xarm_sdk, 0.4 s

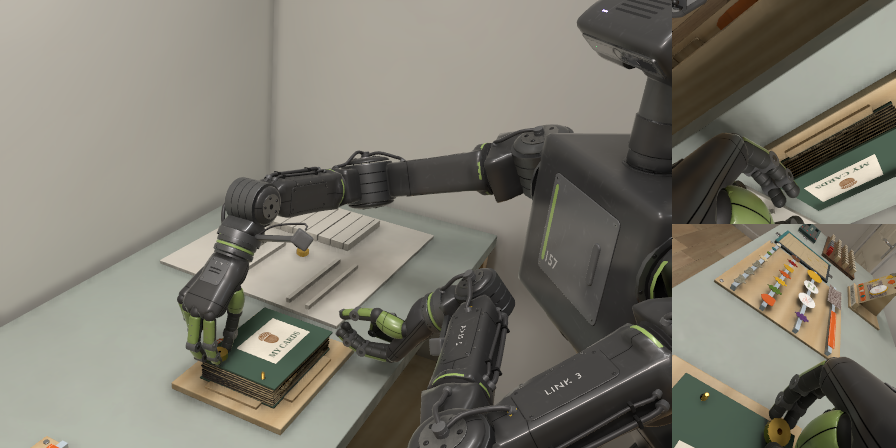R 552 -121 916, -3 2 -100, 66 75 0, 17, tips 14 30 124, 24 62 125, 6 63 125, -9 40 58, -21 40 53. L 359 -143 938, 82 -57 0, 6 10 99, 14, tips 15 -32 124, 24 -61 125, 6 -61 125, -10 -40 66, -22 -40 59. Base. Camera 568 738 1528, -18 -89 -42, -98 17 7
right.set_servo_cartesian([551.7, -120.6, 916.3, -179.9, -2.1, 138.9])
right.set_gripper_position(154)
right.move_thumb(14.1, 30.2, 123.8)
right.move_index(23.7, 62.5, 125.2)
right.move_middle(6.2, 62.8, 124.6)
right.move_ring(-9.4, 40.1, 58.2)
right.move_little(-21.2, 40.0, 53.0)
left.set_servo_cartesian([358.7, -142.7, 938.2, 89.8, 6.6, 55.5])
left.set_gripper_position(125)
left.move_thumb(14.9, -32.0, 124.4)
left.move_index(23.8, -61.3, 125.3)
left.move_middle(6.1, -60.9, 125.0)
left.move_ring(-9.7, -40.3, 65.6)
left.move_little(-21.7, -39.5, 59.3)
base.move(0.0, 0.0, 0.0)

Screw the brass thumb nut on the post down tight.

right.set_servo_cartesian([551.9, -120.2, 915.3, -177.8, -1.4, 93.1])
right.set_gripper_position(24)
right.move_thumb(15.5, 41.1, 120.5)
right.move_index(22.7, 57.5, 123.9)
right.move_middle(6.2, 56.9, 122.6)
right.move_ring(-10.4, 41.6, 56.7)
right.move_little(-21.1, 40.5, 52.1)
left.set_servo_cartesian([358.8, -142.5, 938.4, 89.8, 6.6, 55.5])
left.set_gripper_position(128)
left.move_thumb(14.9, -32.1, 124.4)
left.move_index(23.9, -61.4, 124.9)
left.move_middle(6.0, -61.4, 124.4)
left.move_ring(-9.7, -40.3, 65.7)
left.move_little(-21.6, -39.5, 59.5)
